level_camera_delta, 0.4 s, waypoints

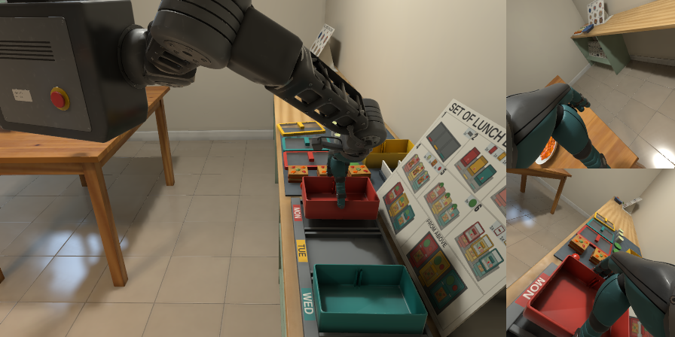R 181 417 723, 0 100 1, 4 -1 100, 96, tips 15 -16 121, 21 107 123, 4 106 126, -13 105 122. L -644 258 1301, 0 100 0, -35 0 -94, 96, tips 15 12 123, 21 -106 124, 4 -106 125, -13 -107 122. Base. Camera 495, -1 44 90, 100 3 0

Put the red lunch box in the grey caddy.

R499508496500500500496t498513502i500490503m500493501r500495501 L500500500 B500500500
